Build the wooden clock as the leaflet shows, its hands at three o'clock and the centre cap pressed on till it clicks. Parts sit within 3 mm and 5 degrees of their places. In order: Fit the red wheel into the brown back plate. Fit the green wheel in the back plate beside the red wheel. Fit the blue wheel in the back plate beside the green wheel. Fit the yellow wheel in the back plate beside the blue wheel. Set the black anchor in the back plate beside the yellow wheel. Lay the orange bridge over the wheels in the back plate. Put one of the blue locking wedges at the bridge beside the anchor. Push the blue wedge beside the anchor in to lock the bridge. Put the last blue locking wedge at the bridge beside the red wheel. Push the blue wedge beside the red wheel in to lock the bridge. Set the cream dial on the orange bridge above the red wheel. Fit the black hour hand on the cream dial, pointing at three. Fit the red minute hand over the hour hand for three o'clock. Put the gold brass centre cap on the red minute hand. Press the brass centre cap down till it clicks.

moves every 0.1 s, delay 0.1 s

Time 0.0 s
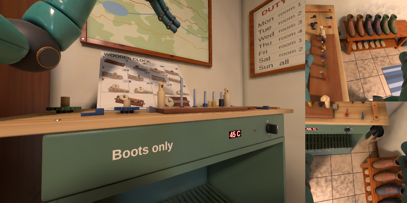C499 R621435291499577564592475531126t500425646i512574647m488574647e634448207 L522435313586550505513488402126t500575645i512426647m488426647e440473299

hold
B500499501
B501496502
B501492504
B502488506
B503484509
B503481511
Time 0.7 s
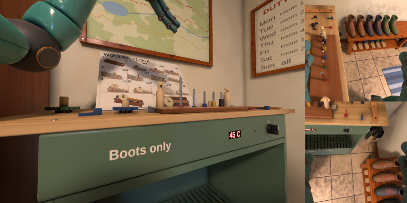C499 R621435291499577564592475531126t500425646i512574647m488574647e635448208 L522435313586550505513488402126t500575645i512426647m488426647e440473299

B503478513
B504475514
B505472515
B506469517
B506467519
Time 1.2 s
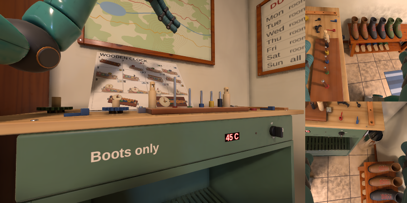C499 R621435291499577564592475531126t500425646i512574647m488574647e634448207 L522435313586550505513488402126t500575645i512426647m488426647e440473299

B506465520
B506464520
B506462521
B507462521
B507462521
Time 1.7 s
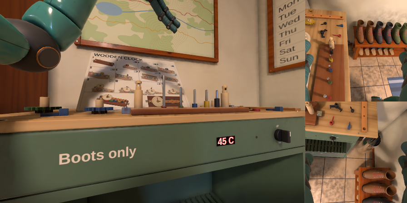C499 R621435291499577564592475531126t500425646i512574647m488574647e636448209 L522435313586550505513488402126t500575645i512426647m488426647e441473299

B507462521
B506463521
B506464521
B506465520
B506466518
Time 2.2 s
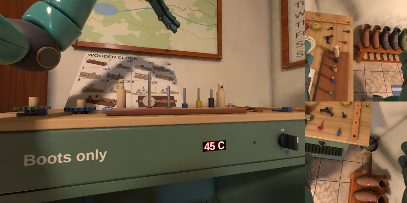C499 R621435291499577564592475531126t500425646i512574647m488574647e636448209 L522435313586550505513488402126t500575645i512426647m488426647e441473299

B506468517
B505471516
B504474515
B504477513
B504480511
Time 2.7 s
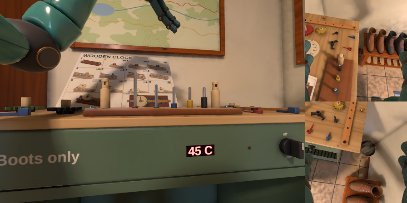C499 R621435291499577564592475531126t500425646i512574647m488574647e635448208 L522435313586550505513488402126t500575645i512426647m488426647e440473299

B503484509
B502487508
B501491506
B500495503
hold
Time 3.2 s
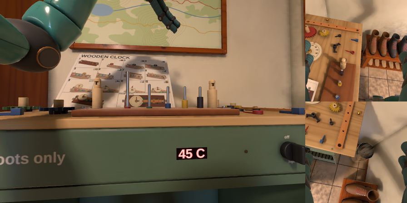C499 R621435291499577564592476531126t500425646i512574647m488574647e634448207 L522435313586550505513488402126t500575645i512426647m488426647e439473299

hold
hold
hold
hold
R500498499e499497497 L500498499
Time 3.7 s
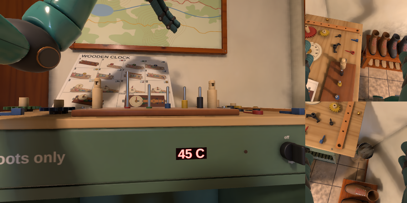C499 R621435291499577564592475531126t500425646i512574647m488574647e634448207 L522435313586550505513488402126t500575645i512426647m488426647e440473299

R500491498501500500500e496487489 L500490498501500500500e497488497
R500481496e494474483 L500479496e494476493
R500473495502500500500e495467483 L500472495501500500500e493468490
R500470496e496466486 L500470496501500500500e495466488
R500475499e498468490 L500475499e496471488
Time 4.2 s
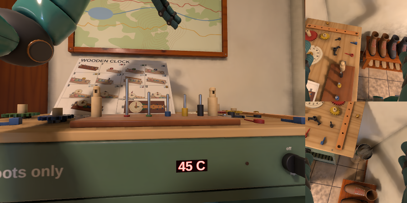C499 R621434288499576566592475530126t500425646i512574647m488574647e632443199 L522434310586550506513490401126t500575645i512426647m488426647e437468294

R500480501e500471491 L500479500e497475487
R500484503e501472492 L500485502e497479485
R500490505499500500500e502473492 L500493505499500500500e497485483
R500500507498500500500e500481496 L500503508498500500500e498496489
R499505506e499492500 L500506506
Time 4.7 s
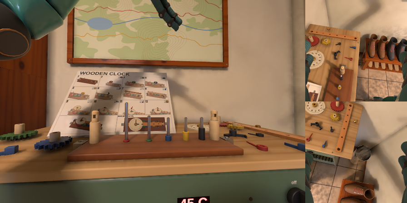C499 R621440287499576565592475530126t500425646i512574647m488574647e632444194 L522440309586550506513490401126t500575645i512426647m488426647e436473285

L500506504
hold
hold
R496503503500502501500 L494498498500496502500
R491509511499503503500 L487499500500492505500
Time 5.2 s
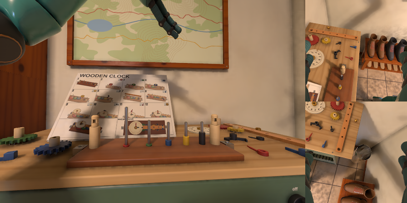C499 R621442289499577564592476530126t500425646i512574647m488574647e632444195 L522442311586551506514488402126t500575645i512426647m488426647e435474286

R482515521500505504500 L477500502501486508500
R473518527501508505500 L470501502502481510500
R464518529502509506500 L463501501502476510500
R459517528503508507500 L458503501502474510500
R455514526505507507500 L455505501501473509500e465482487
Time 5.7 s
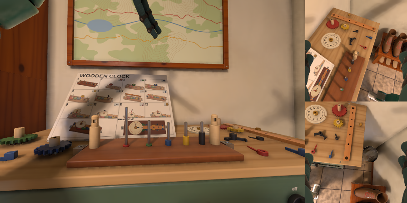C499 R607451301501576565597484518126t500425646i512574647m488574647e634444207 L506443312570563534547495412126t500575645i512426647m488426647e422467283

R452511523506506506500 L454506501501472507500e460479482
R449508520507504506500 L451507499502472505500e456478476
R448506516508503507500e499528566 L450508498502472504500e456478472
R450502511508503507500e492519556 L449510497502472502500e460482470
R454501507507502506500e488512547 L447510494502472501500e462485468
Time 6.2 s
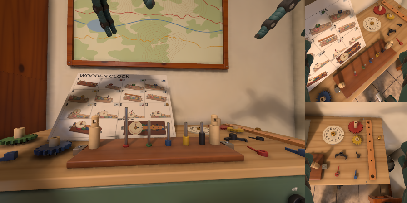C499 R583456312499569572599493509126t500425646i512574647m488574647e636454232 L482447313540567562582504443126t500575645i512426647m488426647e403458273

R464500503506501505500 L446510491502473499500e464487466
R477501501504500503500 L448512490502474498500e468493468
R489500500 L452512489503476497500e472493466
L457510488503478497500e475494467
L468509490502484498500e482498476
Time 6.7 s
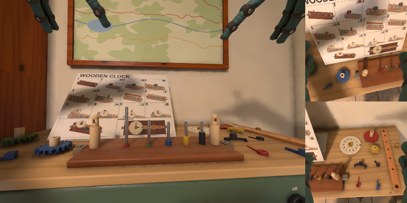C499 R566456314495562579600499506126t500425646i512574647m488574647e631458248 L450453308504562578600502493126t500575645i512426647m488426647e382452251

L479506493501490498500
L490503497500495499500
L497500499
hold
hold
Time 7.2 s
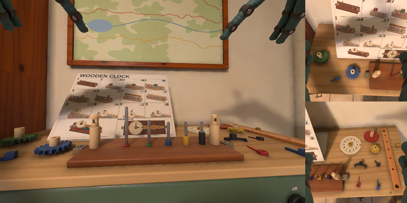C499 R567456314495562579600500507126t500425646i512574647m488574647e631458248 L442455305495562579600500507126t500575645i512426647m488426647e379452247

hold
hold
B502497500
B505491500
B508485501
R503501502500500501500 B511479501
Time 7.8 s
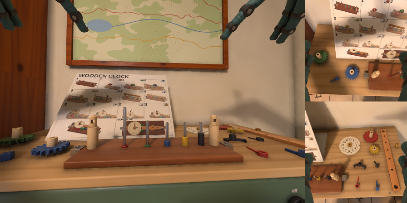C499 R567456314495562579600499506126t500425646i512574647m488574647e631458249 L442455305495562579600500506126t500575645i512426647m488426647e380452247

B514474501
L501500501 B516470502
B518467502
B519465502
B519465501
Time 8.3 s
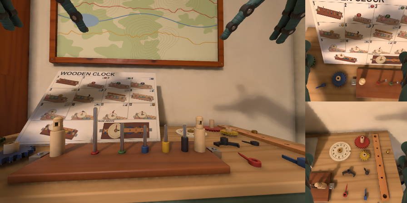C499 R567456314495562579600500506126t500425646i512574647m488574647e631458248 L442455306495562579600500506126t500575645i512426647m488426647e379452247

B519466501
B518468502
B516471502
B513475501
B511480501
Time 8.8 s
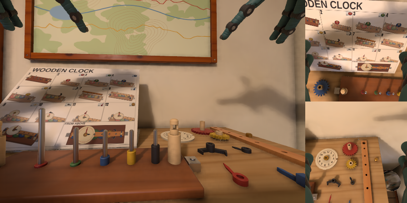C499 R567456314495562579600500507126t500425646i512574647m488574647e631458248 L442455306495562579600500507126t500575645i512426647m488426647e379452247

B508486501
B504492500
hold
hold
hold
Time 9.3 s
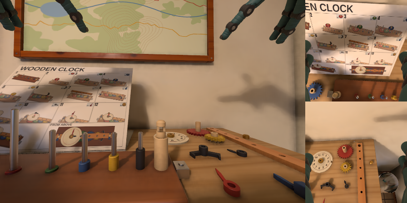C499 R567456314495562579600500507126t500425646i512574647m488574647e631458248 L442455306495562579600500507126t500575645i512426647m488426647e379452247

hold
hold
hold
hold
hold
R497510505500499500500t500507500i500494500m500494500 L491507500499500500500t500493500i500507500m500507500
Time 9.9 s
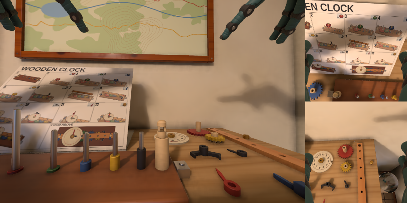C499 R567456314495562579600500507126t500425646i512574647m488574647e631458248 L442455306495562579600500506126t500575645i512426647m488426647e379452247

R495521511500498500500t500512500i500488500m500488500 L480515499498499499500t500488500i500512500m500512500
R491533517500497500500t500511500i500489500m500489500 L468523499496498499500t500489500i500511500m500511500
R489540521501496500500t500509499i500490499m500490499 L460529498495497499500t500491500i500511500m500511500
R488546525501494500500t500507500i500489500m500489500 L456532498493497498500t500493500i500511500m500511500
R488549526501493500500t500506500i500489500m500489500 L454533498492496498500t500494500i500511500m500511500
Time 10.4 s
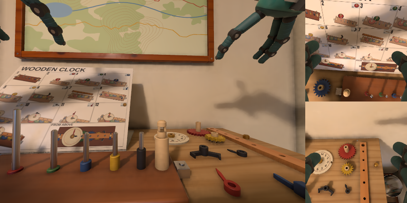C499 R562471322490561579599500512103t500439646i512559647m488559647e632466250 L427467305493567574599499510103t500561646i512441647m488441647e368457227

R488550526502493500500t500506500i500488500m500488500 L454534498492496498500t500494500i500511500m500511500
R488550525502493500500t500506500i500489500m500489500 L454534498492496498500t500494500i500511500m500511500
R488549525502493500500t500507500i500489500m500489500 L454533498492495498500t500493500i500511500m500511500
R488549526502494501500t500508500i500488500m500488500 L453533498492495498500t500492500i500511500m500511500
R488547525501495501500t500509500i500488500m500488500 L453534499492495499500t500491500i500512500m500512500
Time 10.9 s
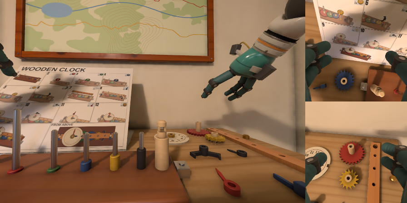C499 R555498336480559578597500525076t500449646i512542647m488542647e630483255 L401485304490577563598497518077t500551646i512458647m488458647e368450203

R489544522501495500500t500509500i500488500m500488500 L453534499492495499500t500491500i500512500m500512500
R491536517t500509500i500488500m500488500 L454534498492495499500t500491500i500512500m500512500
R495527510501498500500t500509500i500494500m500494500 L454533498493495499500t500491500i500507500m500507500
R498514504t500512500i500494500m500494500 L455533498493495500500t500489500i500506500m500506500
R500505501t500512500i500496500m500496500 L457531498494496500500t500488500i500505500m500505500
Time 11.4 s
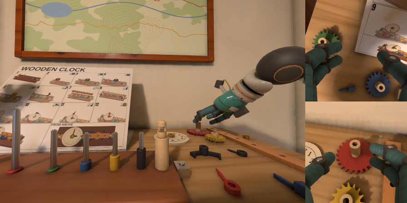C499 R551518345474558578595500531047t500462646i512527647m488527647e627494258 L375504302487586550596499527048t500538646i512473647m488473647e368449200

Ri500499500m500499500 L466525499496497500500i500501500m500501500
Rt500508498i500492498m500492498 L476518499t500491498i500508498m500508498
Rt500504500i500499500m500499500 L487509500t500496500i500501500m500501500
Rt500507498i500494499m500494499 Lt500492498i500506499m500506499
Rt500501501i500502501m500502501 L500500500t500499500i500498500m500498500
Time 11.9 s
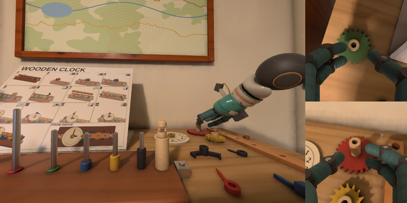C499 R551518345474557578595500531029t500475645i512521646m488521646e627494258 L362514302485588545595500531029t500525645i512479646m488479646e368450202

Li500498500m500498500
Rt500498501
hold
Ri500501500m500501500
hold
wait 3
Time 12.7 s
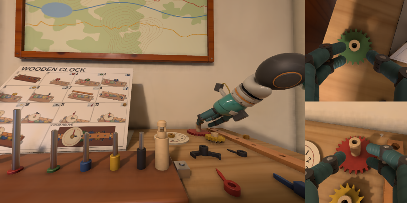C499 R551518345474557578595500531030t500476646i512523647m488523647e627494258 L362514302485588545595500531029t500524645i512477646m488477646e368450202

R496504507
R493508514500501500500
R493511516 L500501500
R495509513t500505500i500495500m500495500
R497506507t500506500i500494500m500494500
Rt500506500i500494500m500494500
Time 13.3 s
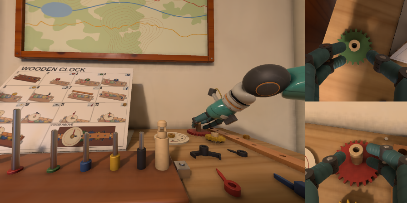C499 R548522351475558578595500531029t500476646i512522647m488522647e623498262 L362514302485588545595500531029t500524645i512477646m488477646e368450201

R500500500t500506500i500494500m500494500
Rt500506500i500494500m500494500
Rt500506500i500494500m500494500
Rt500503499i500498499m500498499
Rt500506497i500496498m500496498
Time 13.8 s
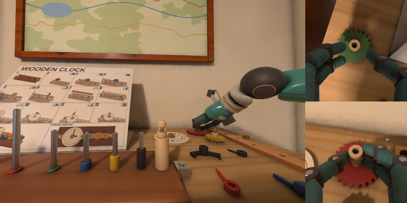C499 R548522352475557578595500531014t500484647i512515648m488515648e622499263 L362514302485588545595500531029t500524645i512477646m488477646e368450201

Rt500509496i500493497m500494497
Rt500509496m500493497
R500498500t500510496i500492497m500492497
R500487498500499499500m500493498
R500475493499497499500i500491497e505480500
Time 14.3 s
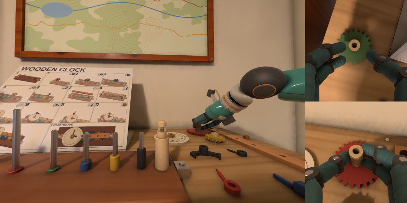C499 R548520352475558578595500531012t500485645i512515647m488513646e623497263 L362514302485588545595500531029t500524645i512477646m488477646e368450202

R495468478497494498500e509472496
R488469463496491496500
R472474461495489496500
R457481466494487496500 L500501500499500500500
R448485472495485496500
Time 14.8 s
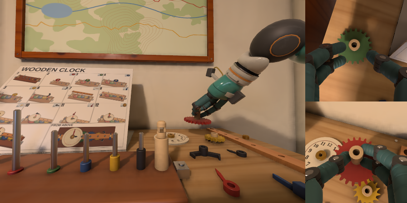C499 R539507337467564570589497545012t500485646i512515647m488513646e624487263 L362514302485588545595500531029t500524645i512477646m488477646e368450202

R445486474495483496500
R445487474495483497500
R445486473496482497500
R445487474496481498500
R445487474497480499500
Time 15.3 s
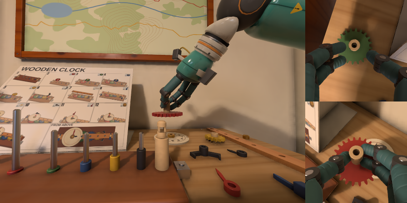C499 R509500321452572551570496571012t500485646i512515647m488513646e608483278 L362514302485588544595501531029t500524645i512477646m488477646e368451202

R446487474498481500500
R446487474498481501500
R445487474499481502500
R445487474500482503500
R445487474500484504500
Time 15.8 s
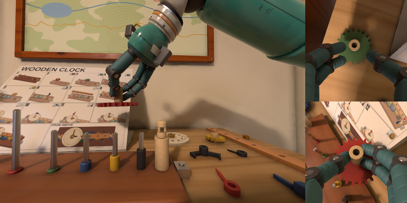C499 R476492305436572527538500593012t500485646i512515647m488513646e582480291 L362514302485588544595501531029t500524645i512477646m488477646e368451202

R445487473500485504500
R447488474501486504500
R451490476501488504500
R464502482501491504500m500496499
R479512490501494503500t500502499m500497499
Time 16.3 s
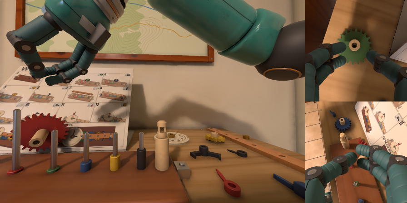C499 R449487292427567511515500599000t500494642i512507644m488508645e560478294 L362514302485588544595501531029t500524645i512477646m488477646e368451202

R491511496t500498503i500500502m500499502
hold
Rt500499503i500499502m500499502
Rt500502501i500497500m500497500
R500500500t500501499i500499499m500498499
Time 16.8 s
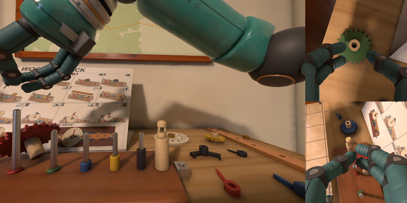C499 R447490290426566509513500599000t500493645i512506647m488506647e558481294 L362514302485588544595500531029t500524645i512477646m488477646e368450202

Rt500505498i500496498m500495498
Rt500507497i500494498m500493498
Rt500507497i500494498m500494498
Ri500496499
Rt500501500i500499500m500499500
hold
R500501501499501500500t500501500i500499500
